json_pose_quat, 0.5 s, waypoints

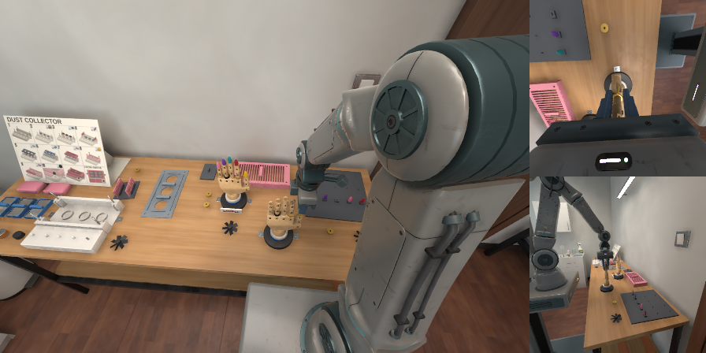R 390 81 212, 0 0 -100, -100 -3 0, 18. Base. Camera 1 158 784, 66 7 -75, 10 -99 0
{"arm": {"position": [0.390, 0.081, 0.212], "rotation": [0.002, -0.719, 0.695, 0.000], "gripper": 0.018}, "base": [0.000, 0.000, 0.000]}

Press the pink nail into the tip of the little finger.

{"arm": {"position": [0.447, 0.010, 0.201], "rotation": [0.002, -0.716, 0.698, 0.001]}}
